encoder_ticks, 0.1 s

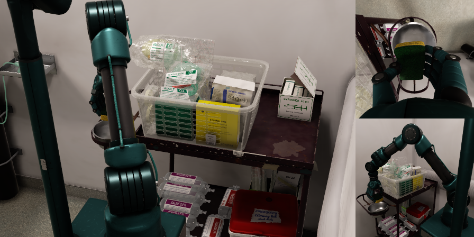R joints -30 33 97 1 48 -60, 531 293 896, 3 0 -100, 0 100 0, 44, tips 0 -35 145, 35 27 147, 12 27 147, -12 28 147, -35 27 147. Camera -924 -443 1822, 81 26 -52, 30 -95 -2
1703,2428,3149,2060,2599,1360,44,0,-35,145,35,27,147,12,27,147,-12,28,147,-35,27,147

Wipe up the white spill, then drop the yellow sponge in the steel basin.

1701,2460,3178,2063,2534,1361,29,0,-28,144,35,24,146,12,24,146,-12,25,146,-35,24,146
